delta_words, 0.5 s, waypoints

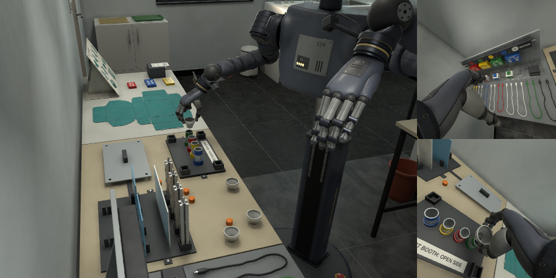R -75 690 1441, 0 100 0, -96 0 -28, 42, tips 15 19 124, 24 76 125, 6 76 125, -10 42 56, -22 42 51. L 238 313 615, 0 100 0, 70 0 71, 96, tips 15 12 123, 21 -106 124, 4 -106 125, -13 -107 122, -28 -104 102. Base. Camera 1638, 0 48 88, 100 -1 0

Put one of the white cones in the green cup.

R left 4 down 19 away 17 tipaway 0 close 15t501510498i499494499m500496499r500500500l501499501 L right 0 B500500500
